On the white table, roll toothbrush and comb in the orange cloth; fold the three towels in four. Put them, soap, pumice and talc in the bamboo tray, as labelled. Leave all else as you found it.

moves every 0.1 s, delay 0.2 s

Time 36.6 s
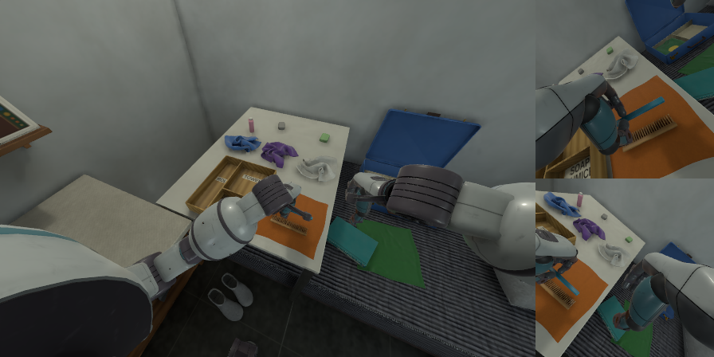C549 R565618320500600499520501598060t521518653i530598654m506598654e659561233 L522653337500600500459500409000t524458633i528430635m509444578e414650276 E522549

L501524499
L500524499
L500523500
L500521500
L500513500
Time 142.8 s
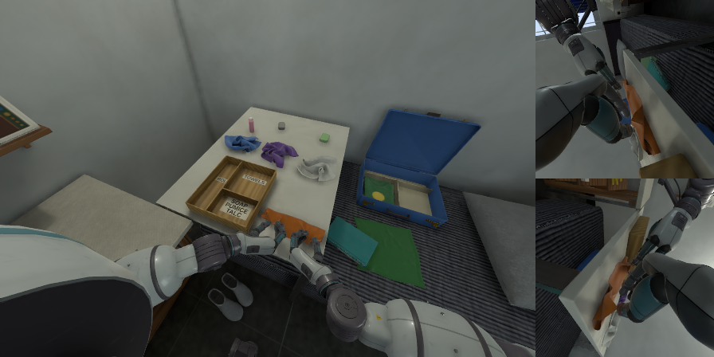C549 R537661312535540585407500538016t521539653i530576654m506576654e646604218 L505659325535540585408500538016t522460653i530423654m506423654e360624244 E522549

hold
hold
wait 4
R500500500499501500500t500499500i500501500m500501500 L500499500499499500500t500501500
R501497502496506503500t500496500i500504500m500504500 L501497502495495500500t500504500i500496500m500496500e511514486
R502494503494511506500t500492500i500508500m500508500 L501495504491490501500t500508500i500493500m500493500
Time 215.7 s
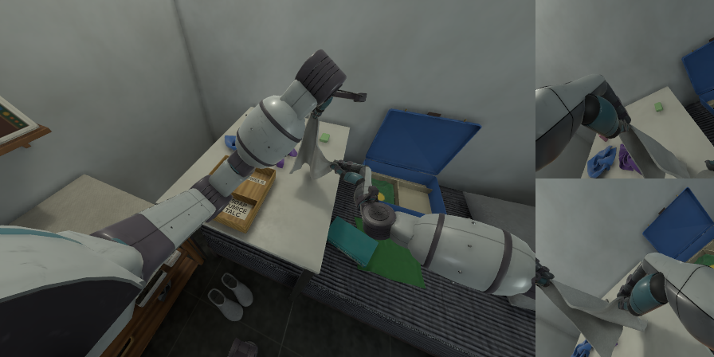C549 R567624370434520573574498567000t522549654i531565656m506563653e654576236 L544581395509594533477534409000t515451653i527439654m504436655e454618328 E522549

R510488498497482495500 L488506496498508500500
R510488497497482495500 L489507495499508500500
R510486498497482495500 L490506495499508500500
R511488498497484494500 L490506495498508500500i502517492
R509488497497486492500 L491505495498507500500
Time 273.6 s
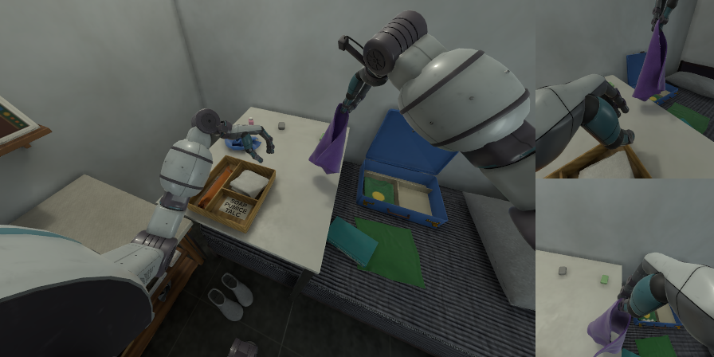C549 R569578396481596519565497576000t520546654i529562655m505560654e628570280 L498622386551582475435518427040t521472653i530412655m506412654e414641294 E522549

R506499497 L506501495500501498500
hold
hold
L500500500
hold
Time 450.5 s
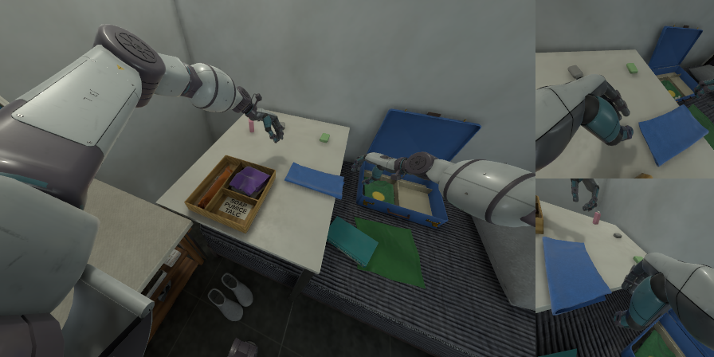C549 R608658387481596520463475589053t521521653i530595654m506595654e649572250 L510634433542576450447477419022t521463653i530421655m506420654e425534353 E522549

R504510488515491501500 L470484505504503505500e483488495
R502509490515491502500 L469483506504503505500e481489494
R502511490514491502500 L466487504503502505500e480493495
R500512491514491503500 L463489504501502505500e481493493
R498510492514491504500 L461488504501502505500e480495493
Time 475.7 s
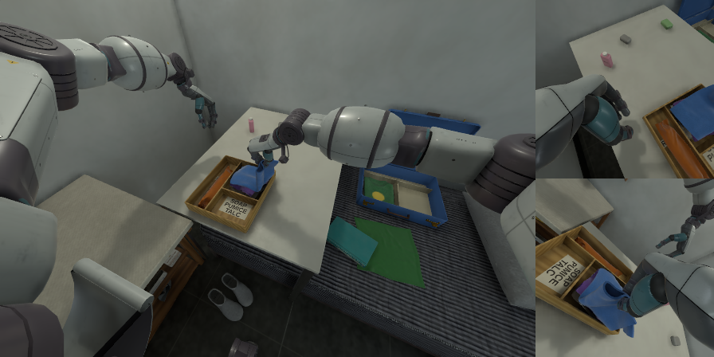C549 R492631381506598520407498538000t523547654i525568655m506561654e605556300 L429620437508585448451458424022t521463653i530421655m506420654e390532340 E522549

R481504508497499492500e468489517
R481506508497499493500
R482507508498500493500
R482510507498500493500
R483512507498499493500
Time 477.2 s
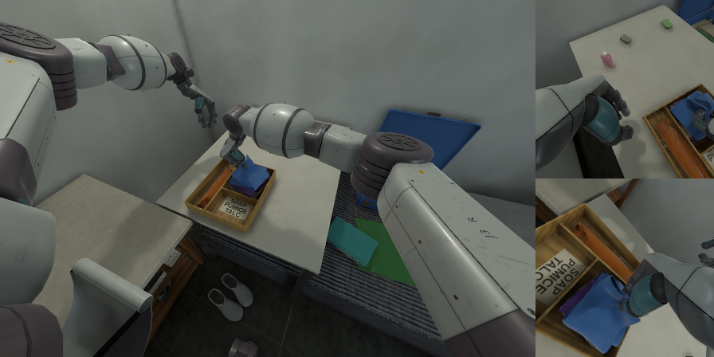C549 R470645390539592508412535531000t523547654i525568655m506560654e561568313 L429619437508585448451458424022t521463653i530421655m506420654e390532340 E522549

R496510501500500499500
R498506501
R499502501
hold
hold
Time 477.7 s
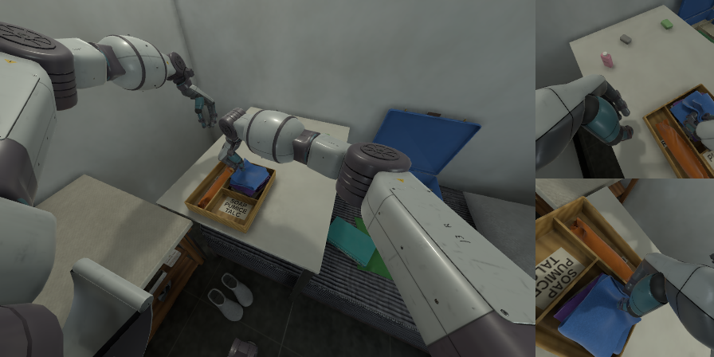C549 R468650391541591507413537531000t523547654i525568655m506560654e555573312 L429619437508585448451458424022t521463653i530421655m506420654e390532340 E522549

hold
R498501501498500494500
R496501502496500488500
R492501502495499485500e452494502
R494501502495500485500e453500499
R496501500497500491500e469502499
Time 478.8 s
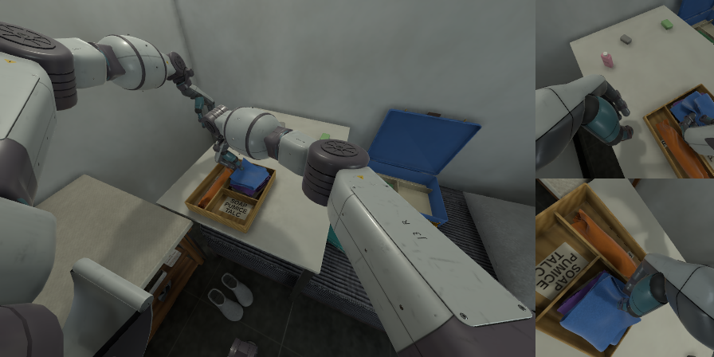C549 R466650392560580501423558527000t524547654i525567655m506560653e535571312 L429619437508585448451458424022t521463653i530421655m506420654e390532340 E522549

hold
R499500500
hold
hold
hold
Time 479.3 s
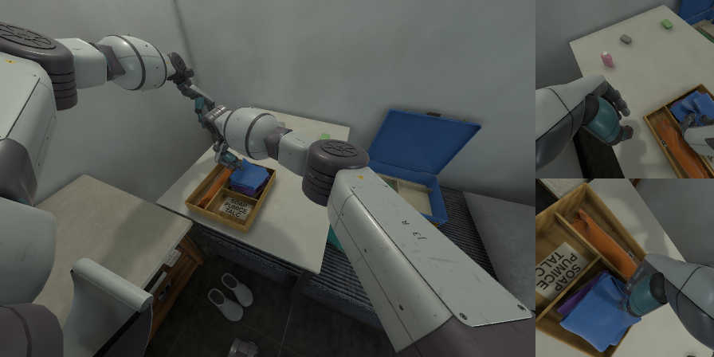C549 R466650392560580501423558527000t524547654i525567655m506560653e535571312 L429619437508585448451458424022t521463653i530421655m506420654e390532340 E522549

hold
Rt501528489i504480492m500494497
R500499500t500513494i504491495m500504499
R500498500t498496499i503509500m500514501
R500497500t496490500i499513500m500518501
Rt496488500i500511499m500516501
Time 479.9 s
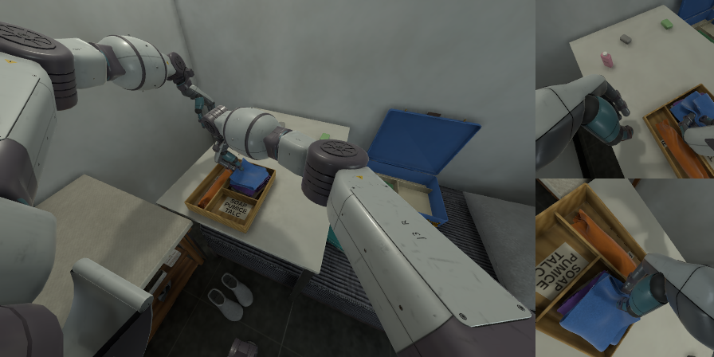C549 R466650392560580501423558527000t525547653i530569655m506563654e535571312 L429619437508585448451458424022t521463653i530421655m506420654e390532340 E522549

R500498500i500506499m500508500
R500498500t499497500i500501500m500502500
Rm500499500
R500499500i500499500
hold
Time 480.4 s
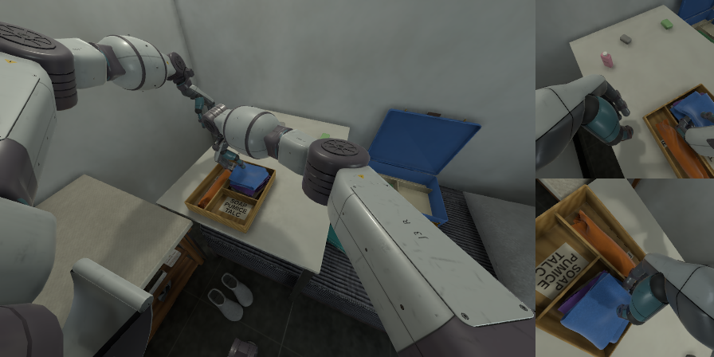C549 R466649392560580501423558527024t521536653i530580655m506580654e535571312 L429619437508585448451458424022t521463653i530421655m506420654e390532340 E522549

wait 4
R501500500
hold
hold
hold
R497498501
R495495502
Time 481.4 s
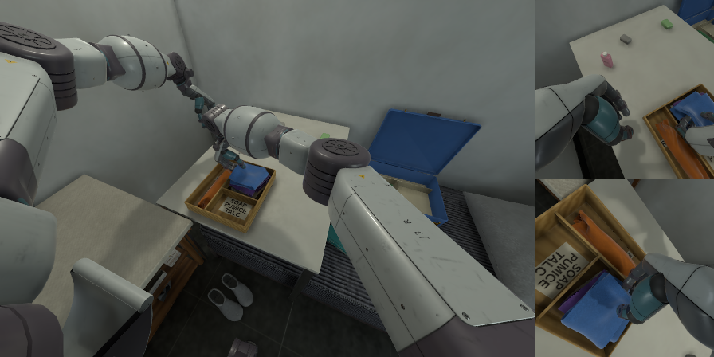C549 R466648392560580501423558527023t521536653i530579654m506580654e535571312 L429619437508585448451458424022t521463653i530421655m506420654e390532340 E522549

R494493502
R495493502500500501500
R495493502
R495492503501500502500
R494491503501500503500
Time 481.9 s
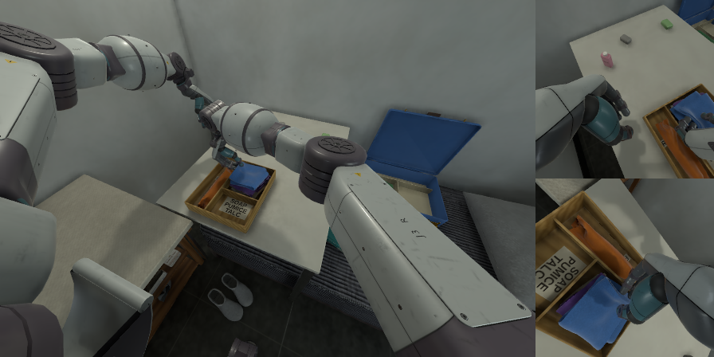C549 R464646393559580501423557527023t521536653i530579654m506580654e533569313 L429619437508585448451458424022t521463653i530421655m506420654e390532340 E522549

R495489502501500504500
R495488502502500505500
R496487502503500506500
R498484501503500507500
R499480501503501509500
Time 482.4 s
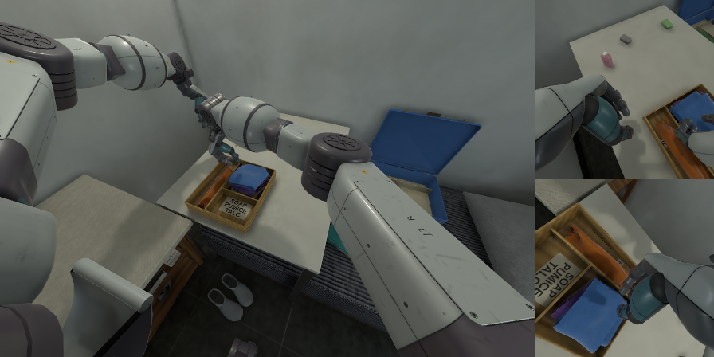C549 R461640394554584503419551529023t521536653i530579654m506580654e535568313 L429619437508585448451458424022t521463653i530421655m506420654e390532340 E522549

R501478501503501510500
R501477500504501511500e531496501
R501477500504501511500e532490501
R502478500504501511500e530486501
R501487499502500507500e519491500
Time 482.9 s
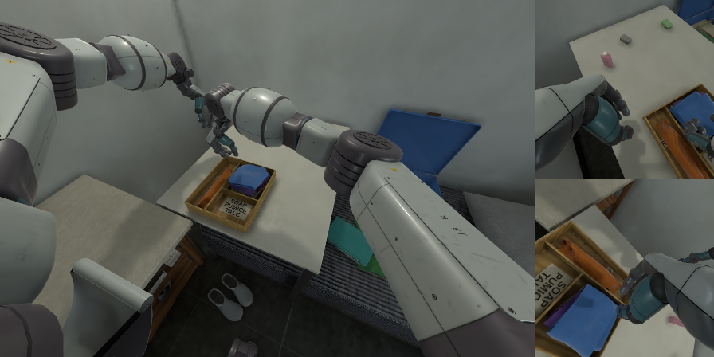C549 R459629395539592508412534533023t521536653i530579654m506580654e548567314 L429619437508585448451458424022t521463653i530421655m506420654e390532340 E522549

hold
R499501499
hold
hold
hold
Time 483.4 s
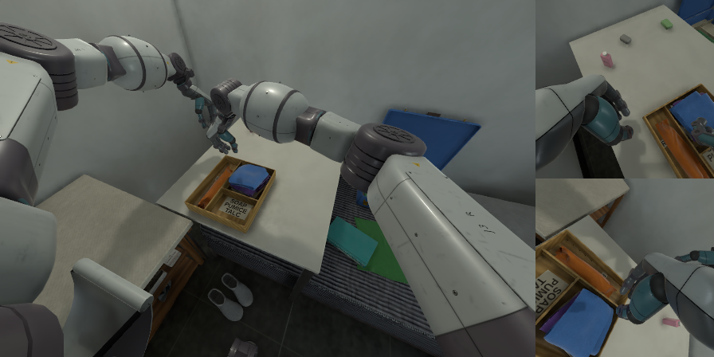C549 R460625395531594511410526534023t521536653i530579654m506580654e556563314 L429620437508585448451458424022t521463653i530421655m506420654e390532340 E522549

R518499506501500501500t501497500i500504500m500504500 L509499504504505501500t500504500i500496500m500496500
R536499512503501502500t501493500i500507500m500507500 L517499508508511502500t500507500i500492500m500493500
R547499515504501503500t500490500i500510500m500510500 L522499510510514503500t500510500i500490500m500490500
R546498514504500503500t500489500i500511500m500511500 L523499510509514503500t500511500i500489500m500489500
R544498514504500503500t500489500i500511500m500511500e536502492 L522498509509514503500t500512500i500489500m500489500
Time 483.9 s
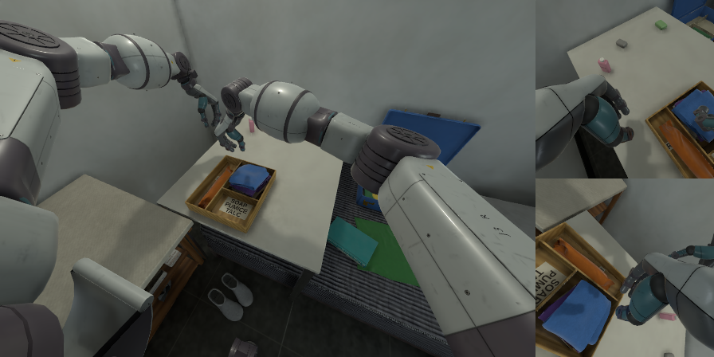C549 R469625398530595513409524535032t522532653i530584654m506585654e563564313 L433620439501589454444463426032t521468653i530416654m505415654e392531341 E522549

R543498514504500503500t500488500i500511500m500511500e534501492 L520499509510514502500t500512500i500489500m500489500
R543498515504501503500t500488500i500511500m500511500e532502491 L519500509510513502500t500510500i500491500m500491500
R543498514503501503500t500491500i500509500m500509500 L520500509510513502500t500506500
R543500514503500502500i500505500m500505500 L523500508510514502500
R543501514504500502500 L524501509510514501500
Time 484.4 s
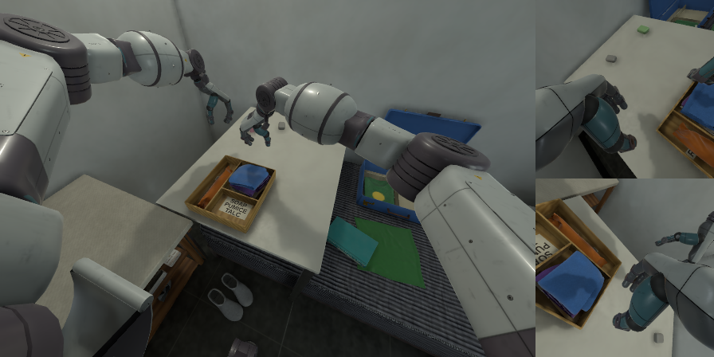C549 R494623407524595520408515537070t521513653i530603654m506603654e584566308 L445619446486596474427472438066t521485653i530399655m505398654e398530344 E522549

R541501515504501502500 L525502509510513500500
R541501515504501501500 L525503508509513500500
R540502515504501501500e519501491 L527504508509513499500
R540502514503501501500 L529505508510513499500
R539503515503501501500 L530505508511513498500
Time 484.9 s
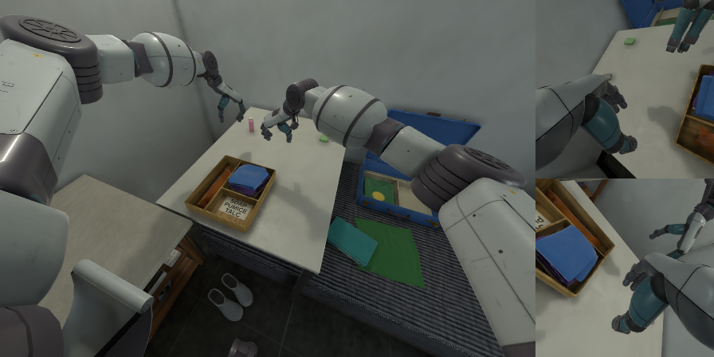C549 R513624414521594526408510539074t521511653i530605654m505605654e594568303 L456620451481598493414480452068t521486653i530398655m505398654e401531345 E522549

R539504515503501501500 L531505508510513498500
R539505515503501501500 L531506508510514497500
R538504515504501501500 L532506508510514497500
R539504515504501501500 L531507508510513497500
R538504515503501501500e507501496 L532506508510513497500
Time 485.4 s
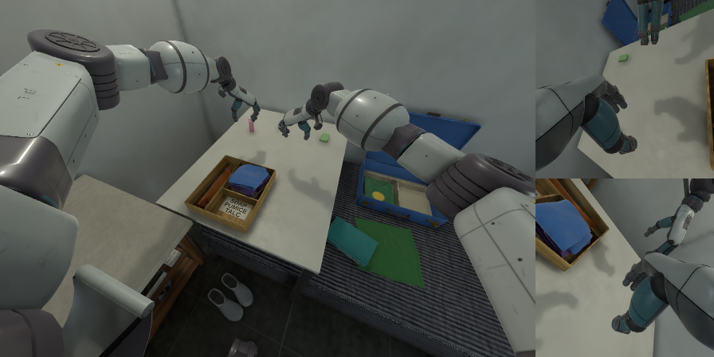C549 R536626423519593531409505541074t521511653i530605654m505605654e602571299 L475623457487598518404492474068t521486653i530398655m505398654e407537348 E522549

R538504515503501500500 L532506508510513497500
R538504515504501500500 L531506508510513497500
R538505515504501501500 L531507509511513497500
R536504514503501501500 L529507508510512497500
R522503508 L519504505506508498500
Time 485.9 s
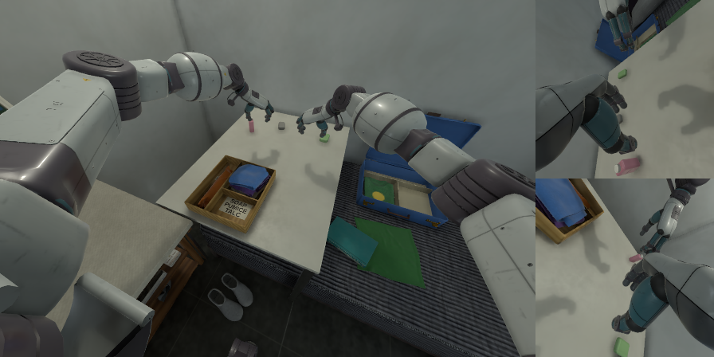C549 R554628431519591536409502542074t521511653i530605654m505605654e604572297 L490626461497594535400498495068t521486653i530398655m505398654e412543350 E522549

R507501503
hold
L498500499
hold
hold
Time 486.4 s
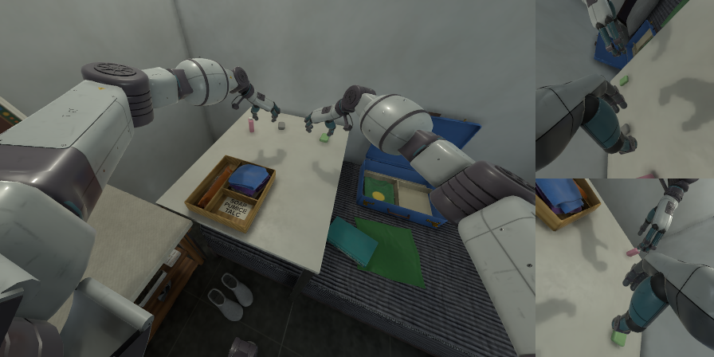C549 R562629434518591538410500543074t521511653i530605654m505605654e604573297 L497627464502591542400501504068t521486653i530398655m505398654e417549351 E522549

R502501501 L502500500
hold
hold
hold
B504499500
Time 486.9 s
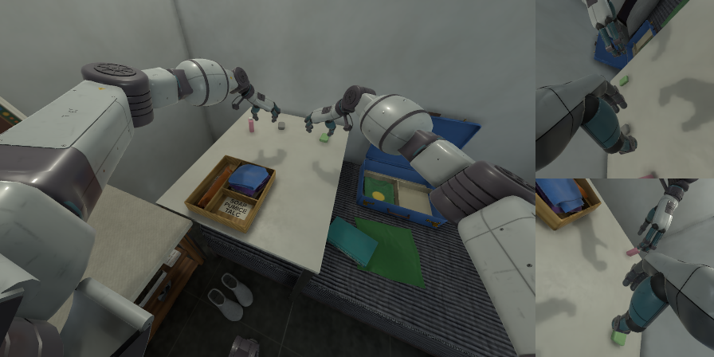C549 R562629434518591538410500543074t521511653i530605654m505605654e604573297 L497627463502591542400501504068t521486653i530398655m505398654e416549351 E522549

B513495500
B522491500
L503504503500500501500 B522490500
B513494500
hold
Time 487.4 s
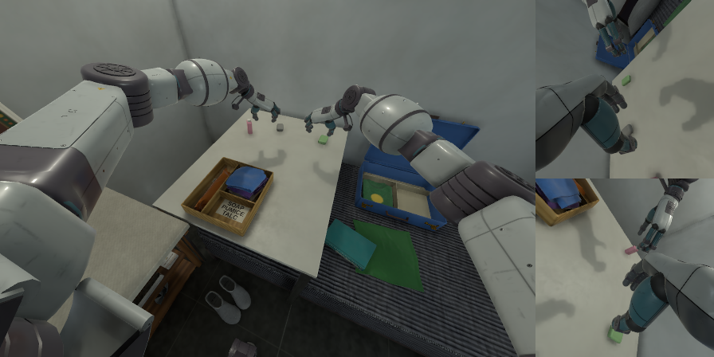C549 R562629434518591538410500543074t521511653i530605654m505605654e604573297 L497627463502591542400501504068t521486653i530398655m505398654e416549351 E522549

L495493496
B500500501
B502499500
B504498500
B506498499
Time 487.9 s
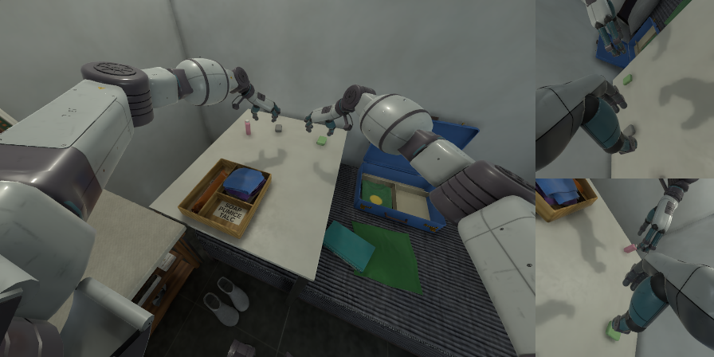C549 R563627435519591538410501543074t521511653i530605654m505605654e605573299 L497626464502590543400501504068t521486653i530398655m505398654e418549353 E522549

B507498500
B506498500
B506497500
B507497500
B508496500
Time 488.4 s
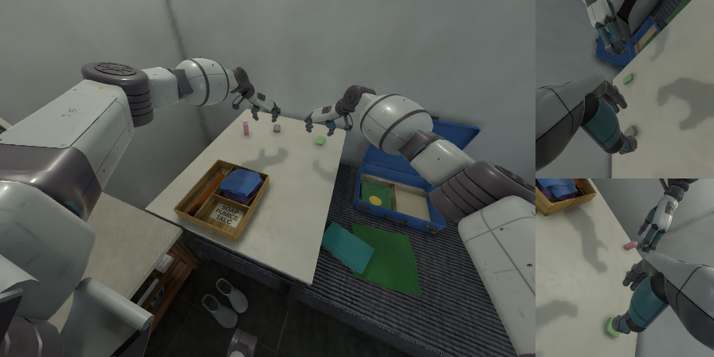C549 R562628434518591538410500543074t521511653i530605654m505605654e604573297 L497627464502590543400500504068t521486653i530398655m505398654e417549351 E522549

B509496500
B510496500
B510496500
B509496500
B509496500
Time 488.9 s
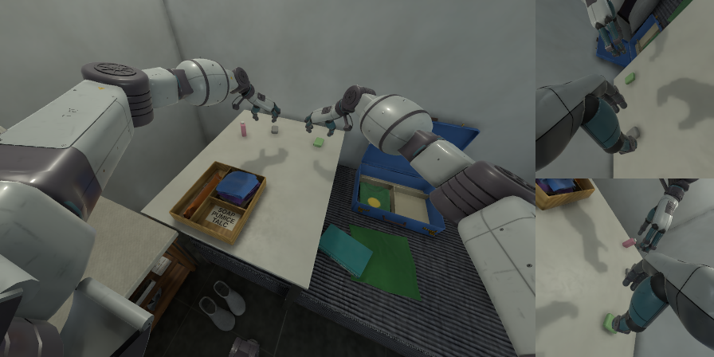C549 R562629434518591538410500543074t521511653i530605654m505605654e603573296 L497627463502591542400500504068t521486653i530398655m505398654e416548351 E522549

B510496500
B511496500
B511496500
B510496500
B510496500
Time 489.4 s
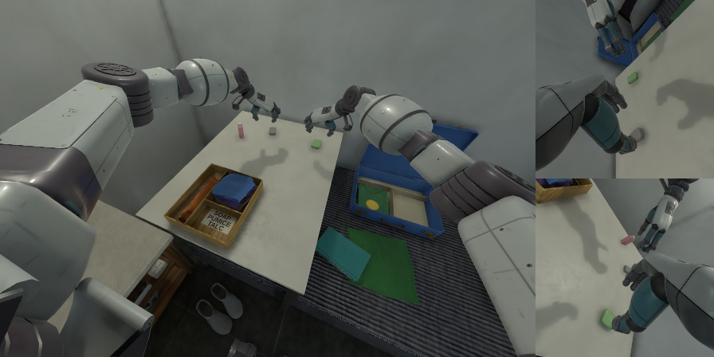C549 R562629434518591538410500543074t521511653i530605654m505605654e603573296 L497627463502590543400500504068t521486653i530398655m505398654e416549351 E522549

R500499499 B509496500
B509496500
B509496500
B509496500
B508497500
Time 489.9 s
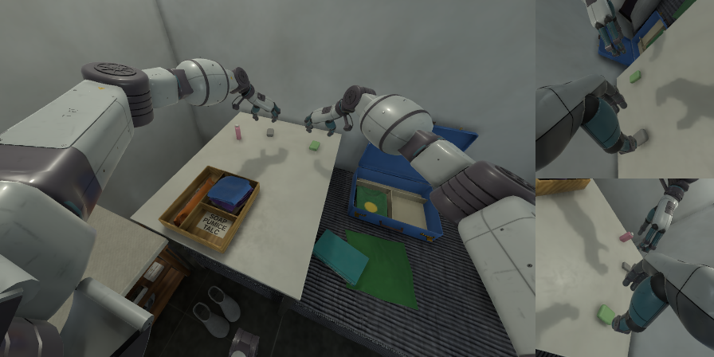C549 R562629434518591538410500543074t521511653i530605654m505605654e604573297 L497627463502590543400500504068t521486653i530398655m505398654e417549351 E522549

B507497500
B507497500
B506497500
B505498500
B505498500
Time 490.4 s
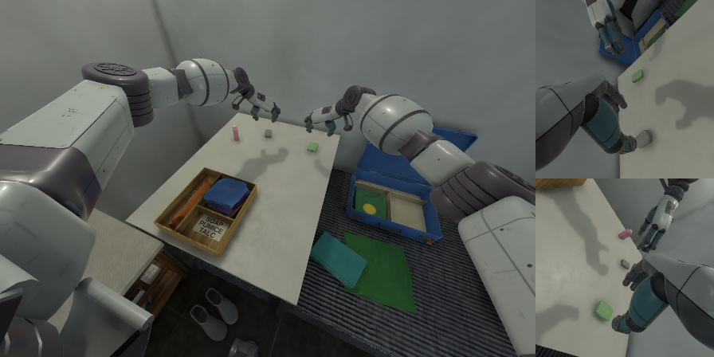C549 R562629434518591538410500543074t521511653i530605654m505605654e604573297 L497627463502590543400500504068t521486653i530398655m505398654e417548351 E522549

B504499500
B503499500
hold
B501499500
hold
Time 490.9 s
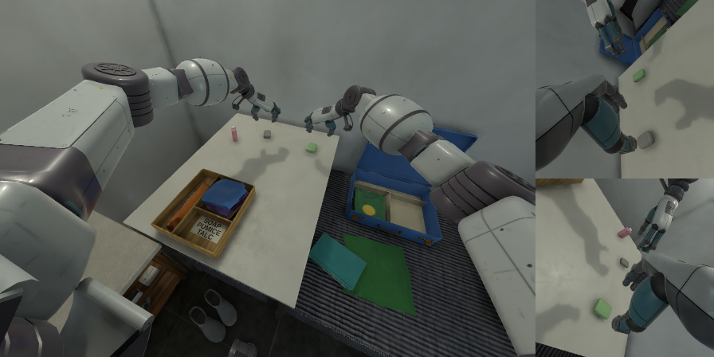C549 R562629434518591538410500543074t521511653i530605654m505605654e604573296 L497627463502591542400500504068t521486653i530398655m505398654e417548351 E522549

hold
hold
hold
hold
hold
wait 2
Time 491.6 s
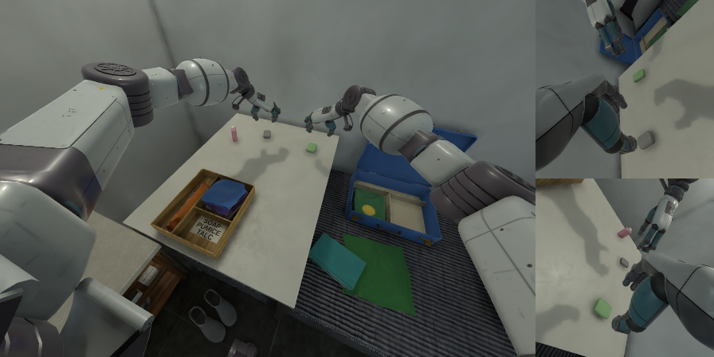C549 R562629434518591538410500543074t521511653i530605654m505605654e604573297 L497627463502591542400500504068t521486653i530398655m505398654e417549351 E522549

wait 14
R500499500 L500499500
R500498500e503502501 L500498500e497500501
Re506504501 Le495501502
R500500500e507507501 L500500500e494503502
Re508507502 Le494504502
Re509508502 Le493505502
Re510511502 L500499500e492506502
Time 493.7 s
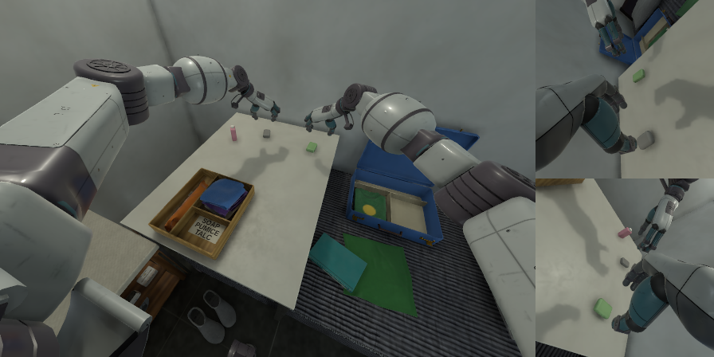C549 R562625432518591538410500543074t521511653i530605654m505605654e606572295 L496623462502590543400500504068t521486653i530398655m505398654e414546350 E522549

Re510512502 Le492507502
Re509512503 Le492508502
Re509513503 Le493509502
R500498500e509513503 Le493510502
Re508514503 Le493511501
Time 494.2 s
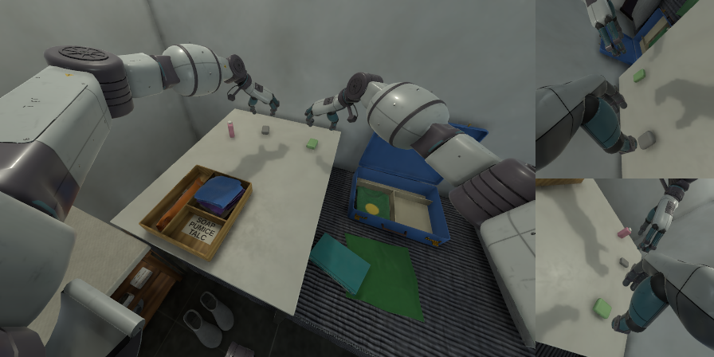C549 R560614428518591538410500543074t521511653i530605654m505605654e609568292 L495612457502590543400500504068t521486653i530398655m505398654e408539347 E522549

Re507514503 Le494511501
Re506514503 L500499500e495512501
R500500500e505513503 Le495512501
Re504512503 L500500500e496512501
Re504511503 Le497511501
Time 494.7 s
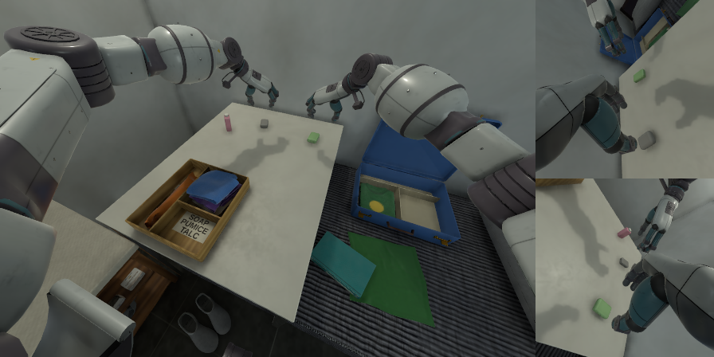C549 R559601424518591538410500543074t521511653i530605654m505605654e611561290 L493600453502590543400500504068t521486653i530398655m505398654e404532344 E522549

R500501500e504512503 L500501500e498511501
Re503511503 Le498511501
Re502510503 Le498510501
Re502508502 Le499509501
Re502508502 L500501500e499509501
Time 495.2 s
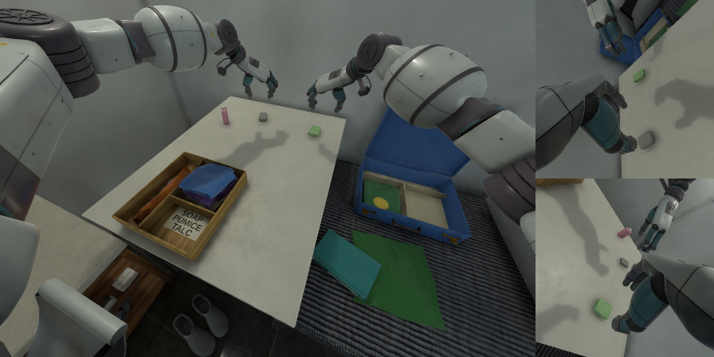C549 R557589421518591538410500543074t521511653i530605654m505605654e612556289 L492587450502590543400500504068t521486653i530398655m505398654e401526341 E522549

R500501500e502507502 Le499507501
Re502505501
L500501501
R500500500e500503501 Le500504500
hold
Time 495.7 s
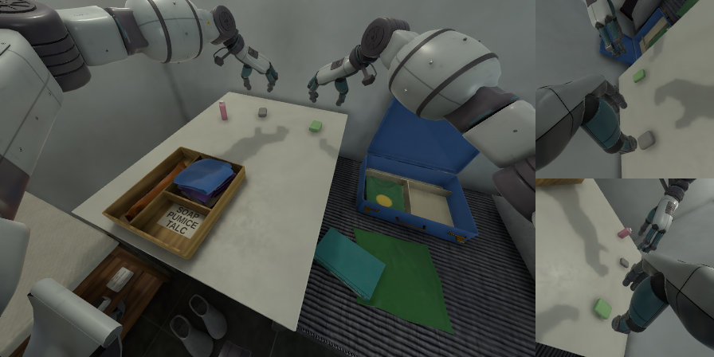C549 R557582419518591538410500543074t521511653i530605654m505605654e612552288 L491580449502590543400500504068t521486653i530398655m505398654e400523339 E522549

hold
hold
hold
R500503501 L500503501
R500514508499500501500 L501514510499500500500
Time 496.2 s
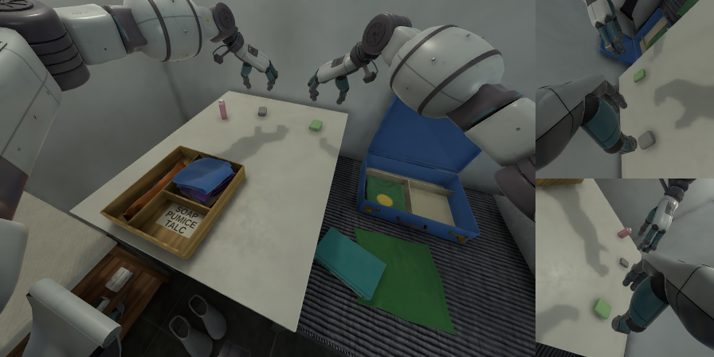C549 R557581419518591538410501543074t521511653i530605654m505605654e612552288 L491580449502590543400500504068t521486653i530398655m505398654e400523339 E522549

R499527516 L502527519498500500500
R499535521498501501500 L503536524497501500500
R499535522498501501500 L503536525497501500500
R498533520498501501500 L502534524
R498532518 L502532523499500501500
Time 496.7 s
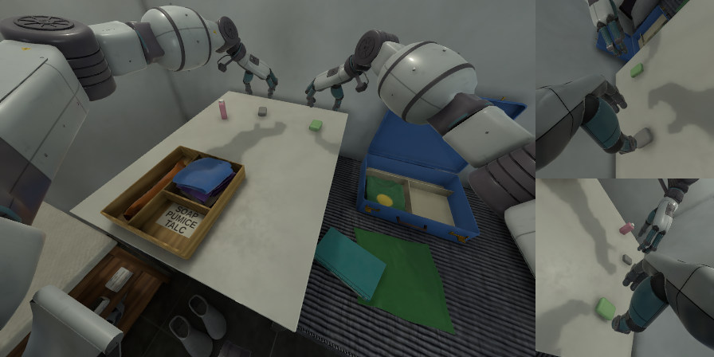C549 R556594426517592535410500544074t521511653i530605654m505605654e603557293 L492593457503592539400501505068t521486653i530398655m505398654e411531344 E522549

R498532519499501500500 L502532523498500501500
R499531518499501501500 L503531522498500501500
R499520512499500500500 L502521515
R500507504 L501508506500500501500
hold
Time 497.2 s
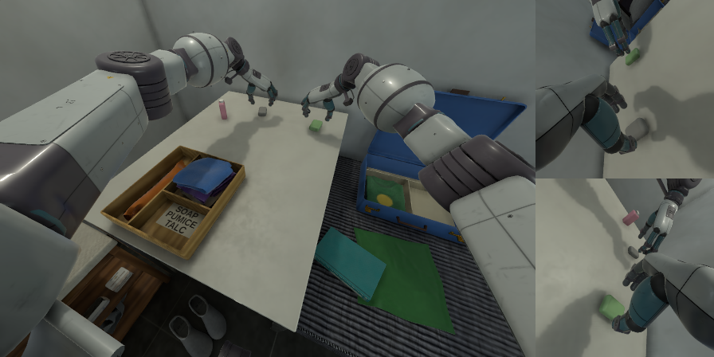C549 R555610435515594531410500544074t521511653i530605654m505605654e589561299 L493609468503594535400501506068t521486653i530398655m505398654e434544348 E522549

hold
hold
hold
R500502502 L500502501
R500501502 L500501501
